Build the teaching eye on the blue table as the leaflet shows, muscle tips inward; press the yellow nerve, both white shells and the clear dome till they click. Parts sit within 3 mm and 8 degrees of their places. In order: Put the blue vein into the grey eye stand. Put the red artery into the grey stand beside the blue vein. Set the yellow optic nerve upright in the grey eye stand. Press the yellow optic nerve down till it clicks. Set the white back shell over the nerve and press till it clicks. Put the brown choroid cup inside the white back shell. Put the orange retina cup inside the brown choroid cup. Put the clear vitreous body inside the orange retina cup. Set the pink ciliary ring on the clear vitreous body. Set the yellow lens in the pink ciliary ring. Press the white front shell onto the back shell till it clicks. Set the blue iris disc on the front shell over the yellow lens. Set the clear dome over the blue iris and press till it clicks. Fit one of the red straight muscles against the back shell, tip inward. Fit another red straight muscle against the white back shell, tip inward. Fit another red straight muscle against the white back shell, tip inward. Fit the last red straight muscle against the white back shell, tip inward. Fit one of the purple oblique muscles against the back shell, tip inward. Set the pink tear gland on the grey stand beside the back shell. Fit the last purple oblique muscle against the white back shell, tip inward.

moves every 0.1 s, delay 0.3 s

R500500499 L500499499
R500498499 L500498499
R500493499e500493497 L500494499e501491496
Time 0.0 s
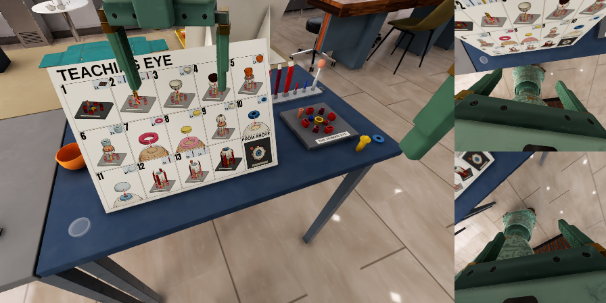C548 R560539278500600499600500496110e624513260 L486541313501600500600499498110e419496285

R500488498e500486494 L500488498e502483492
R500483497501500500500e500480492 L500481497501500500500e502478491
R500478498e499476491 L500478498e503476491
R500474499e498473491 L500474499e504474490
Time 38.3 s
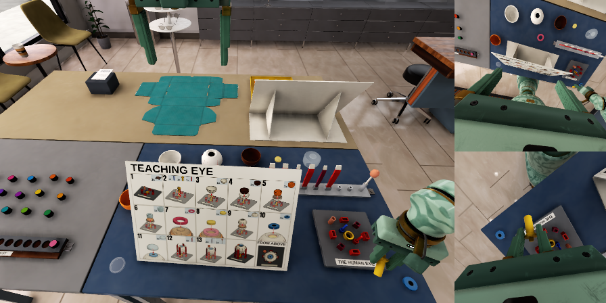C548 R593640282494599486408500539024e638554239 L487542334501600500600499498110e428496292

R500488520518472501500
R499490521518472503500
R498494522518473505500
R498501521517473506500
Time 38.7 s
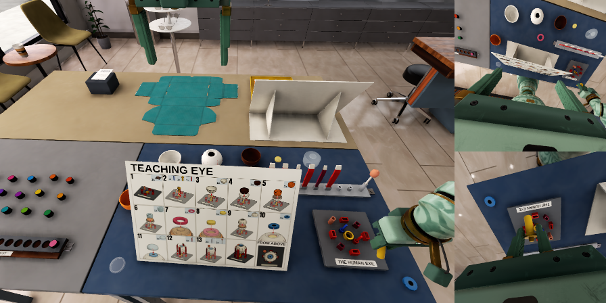C548 R594634291500599512400500498024e639550236 L487542334501600500600499498110e428496292

R497508519516473508500
R496513514514475509500
R496515508511478509500
R497516505510480509500
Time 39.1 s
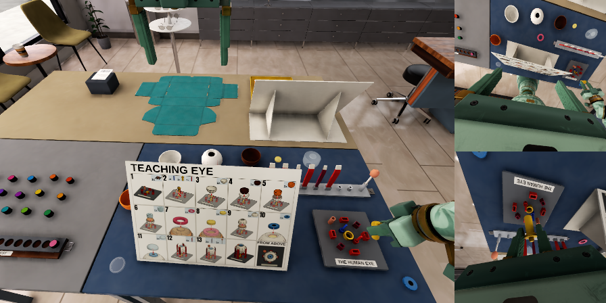C548 R593632301481591536411500454024e640546230 L487542334501600500600499498110e428496292

R497517503508483508500
R498517502507485507500
R497516501506486507500
R497516501505490505500
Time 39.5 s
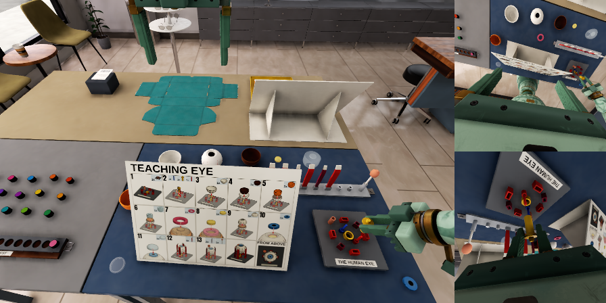C548 R592638304460582541428499430024e640549231 L487542334501600500600499498110e428496292

R498515500503495503500
R499511499
R499506499500499500500
R499503499
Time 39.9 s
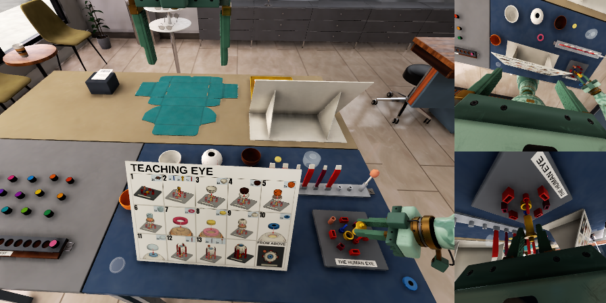C548 R591645305445574539442500418024e639555234 L487542334501600500600499498110e428496292

hold
hold
R500499500
hold
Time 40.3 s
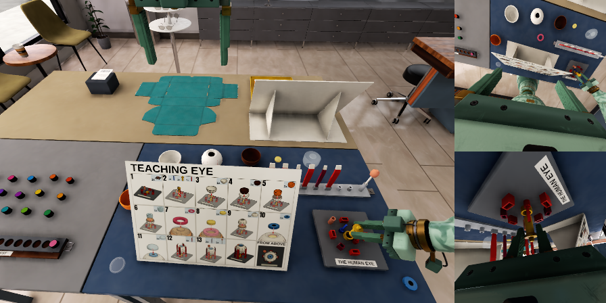C548 R591648305444573538444500417024e638558235 L487542334501600500600499498110e428496292

hold
R500500500500500501500
R499500500502500505500
R499501501504500509500
R500502501504500508500
R500504501
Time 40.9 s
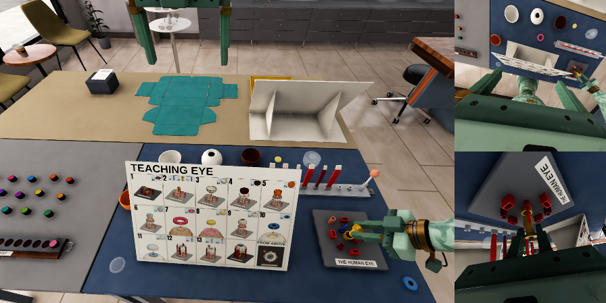C548 R591649305443573538444500417024e638558235 L487542334501600500600499498110e428496292

R499505500
R500505500
R500505500
R499505500
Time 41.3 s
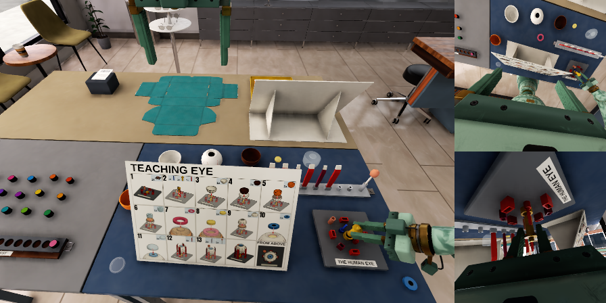C548 R591650306437565541444498417024e637562234 L487542334501600500600499498110e428496292

R499506499
R499507499
hold
R499501500
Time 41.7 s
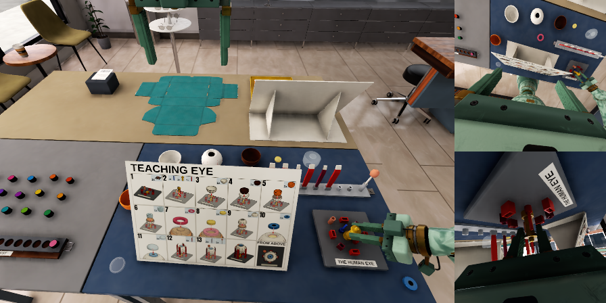C548 R591652306437565541444498417024e636564235 L487542334501600500600499498110e428496292

R500500500
hold
hold
hold
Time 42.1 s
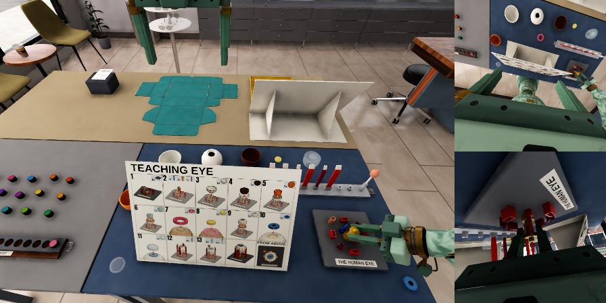C548 R591654306437566541444498417024e636565235 L487542334501600500600499498110e428496292

hold
hold
R499500500500500500522
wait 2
R500499500
R500495499
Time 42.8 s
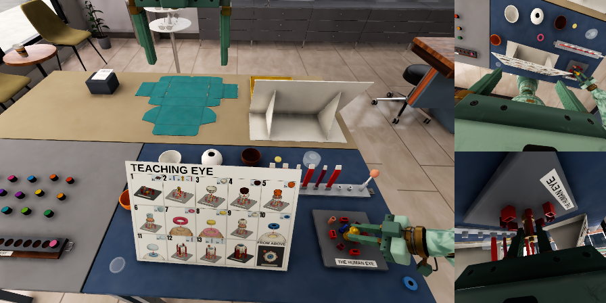C548 R591653306437565541444498417026e636565235 L487542334501600500600499498110e428496292

R500485499
R500479500499500498500
R500478501498500495500
R499482501495501492500
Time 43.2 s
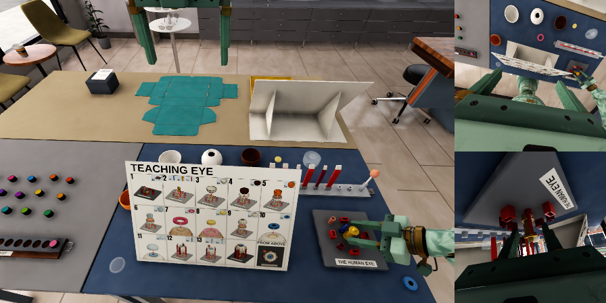C548 R591653306437565541444498417046e636565235 L487542334501600500600499498110e428496292

R500489500492502489500
R500494500491502486500
R501496500491502485500
R502496500491502485500
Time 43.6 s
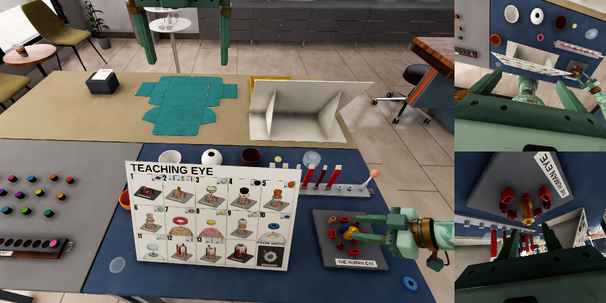C548 R591645306442571539444499417046e638557234 L487542334501600500600499498110e428496292

R502496500490503485500
R502497500489503485500
R502496500489502485500
R502496499490502486500
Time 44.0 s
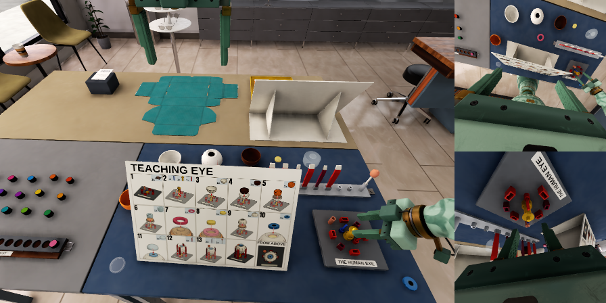C548 R591643306459586530442500419046e639553237 L487542334501600500600499498110e428496292

R502495499490502486500
R500494499489502486500
R500493499490502487500
R500496499492502489500
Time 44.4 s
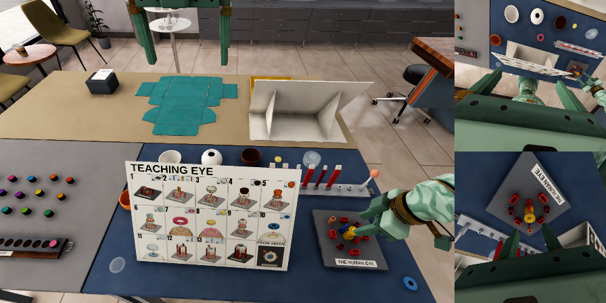C548 R591641306479596516439500421046e637555243 L487542334501600500600499498110e428496292

R499501499495501493500
R499504500497500497500
R499504499
hold
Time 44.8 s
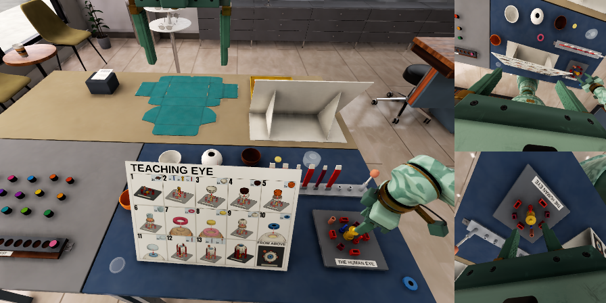C548 R592639305497600503437500423046e634557251 L487542334501600500600499498110e428496292

R500501500
R500500500
hold
hold
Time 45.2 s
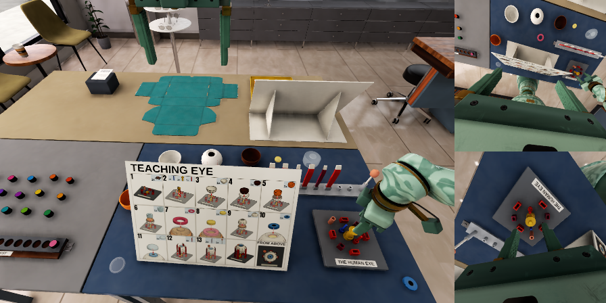C548 R591641305500600500437500423046e633558254 L487542334501600500600499498110e428496292

R500500499500501500460
R500500499500500500460
R500500500500500500469
hold
hold
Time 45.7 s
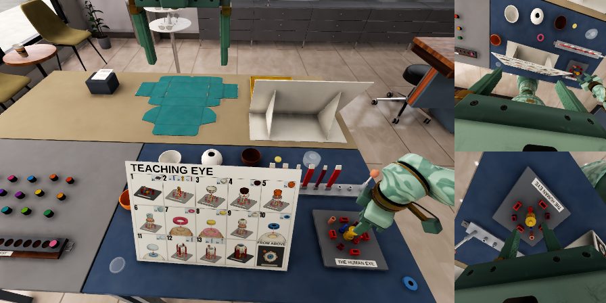C548 R591641305500600500436500423031e633558254 L487542334501600500600499498110e428496292

R500506498
R500514497
R500516497
R501513498
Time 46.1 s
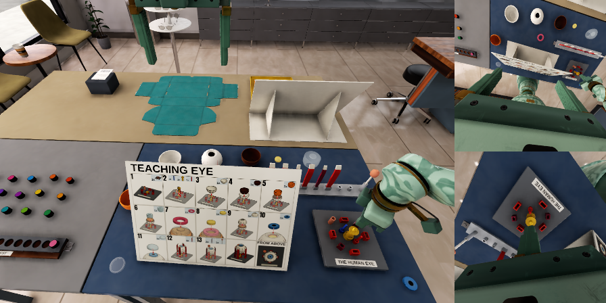C548 R591641305500600500436500423000e633558254 L487542334501600500600499498110e428496292

R500508499
hold
hold
hold
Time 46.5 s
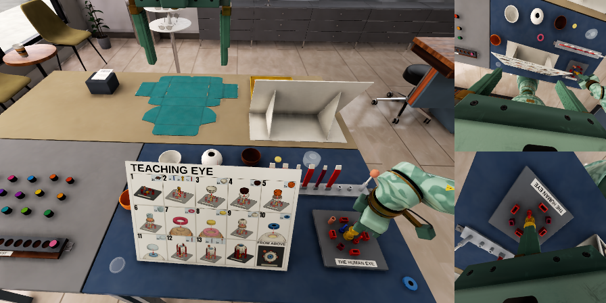C548 R592647304500600500436500423000e632561254 L487542334501600500600499498110e428496292

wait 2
R500501500
R500503500
R500505499
R500505499
R500500499
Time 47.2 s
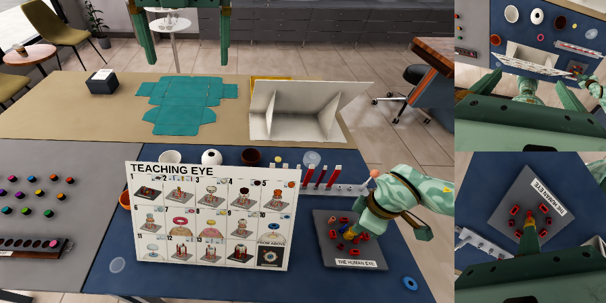C548 R591648305500600500436500423000e632561254 L487542334501600500600499498110e428496292

hold
hold
hold
hold
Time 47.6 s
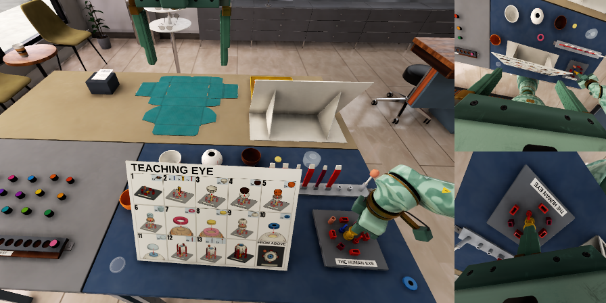C548 R591648304500600500436500423000e632561254 L487542334501600500600499498110e428496292

R500500500
hold
R500501500
R500503499
R500505499
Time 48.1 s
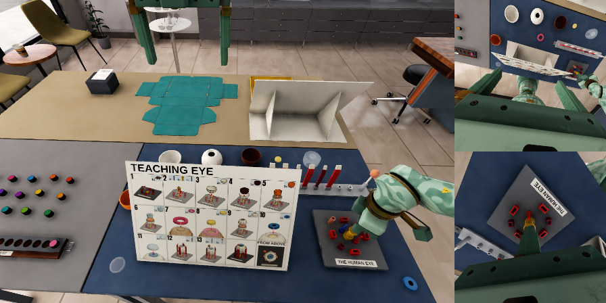C548 R591648304500600500436500423000e632561254 L487542334501600500600499498110e428496292

R501507499
R501509499
R501510499
R501511499
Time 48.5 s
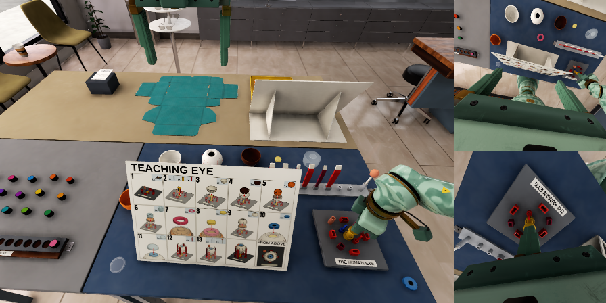C548 R592648305500600500436500423000e632561255 L487542334501600500600499498110e428496292

R501512499
R501513498
R500514498
R500515498
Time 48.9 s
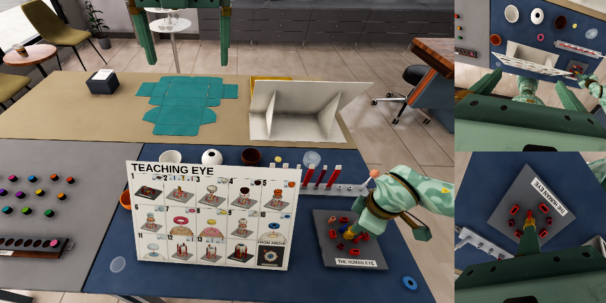C548 R592649305500600501436501423000e632562255 L487542334501600500600499498110e429496293

hold
R501516499
R501517499
R501501501500500500500
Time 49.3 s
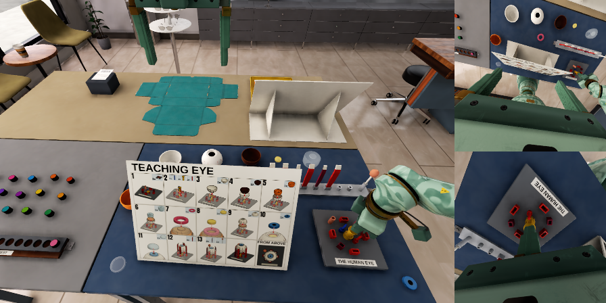C548 R592649306500600501436501423000e632562255 L487542335501600500600499498110e429496293

R501501500
hold
hold
hold
R499501499499500500500
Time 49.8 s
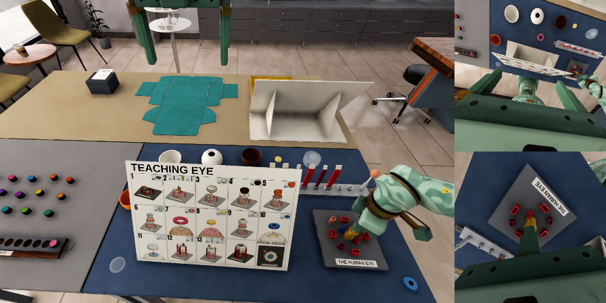C548 R592648305500600501436501423000e632561254 L487542334501600500600499498110e428496292

R499501498
hold
hold
hold
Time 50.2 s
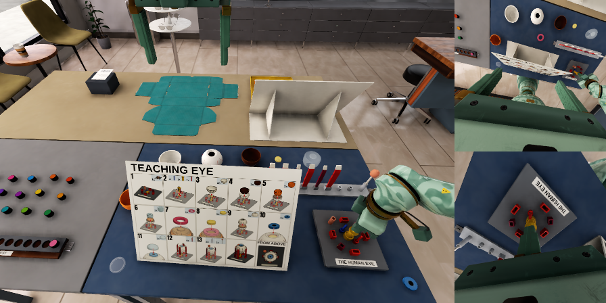C548 R592649305500600501436501423000e632561254 L487542334501600500600499498110e428496292

R499497496499499501500
R498493495
hold
hold
hold
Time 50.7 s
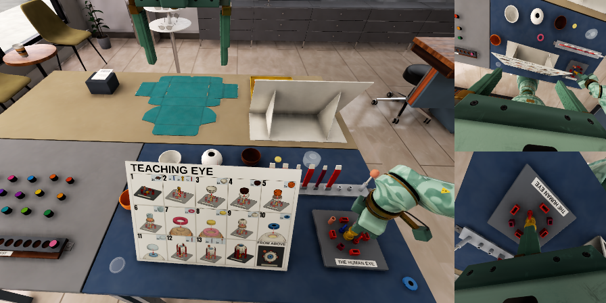C548 R591648304500600500436500423000e632561254 L487542334501600500600499498110e428496292

R500499500
hold
R500492501500498500500
R501480504500495500500
R501466509500488500500
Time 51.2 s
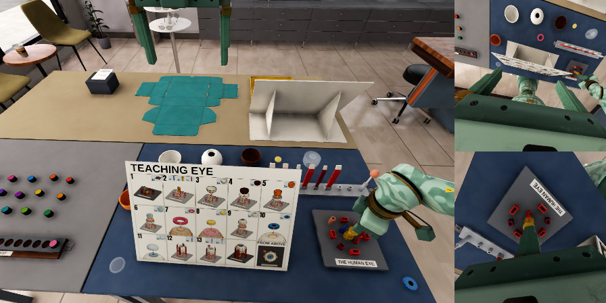C548 R591647304500600500437500423000e632561254 L487542334501600500600499498110e428496292

R501456512499480500500
R500450514499472500500
R501448514499466500500
R501448514499463500500
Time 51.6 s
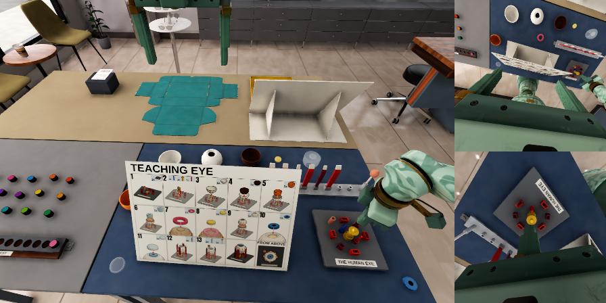C548 R591636307500600500447500415000e633557253 L487542334501600500600499498110e428496292

R501449515499461500500
R501451515500461500500
R501451514500461499500
R501449514499461499500
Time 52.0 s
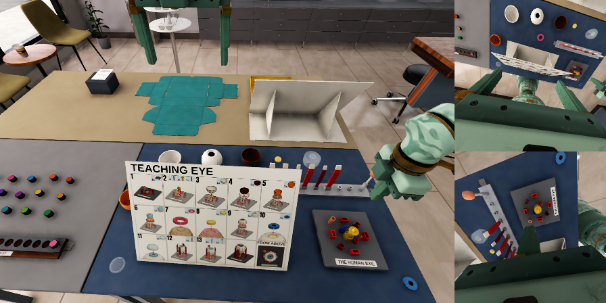C548 R592614313500600500495500400000e634549255 L487542334501600500600499498110e428496292

R501448515499462500500
R500449515499466500500
R500451514500471500500
R501459512500479499500
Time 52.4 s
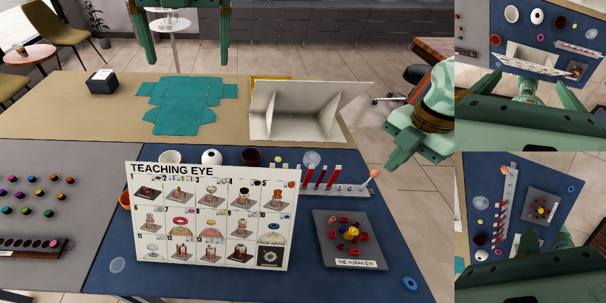C548 R593593319500600500550500414000e633541259 L487542334501600500600499498110e428496292

R501469510500488499500
R501481506
R500492502500499500500
R500498500
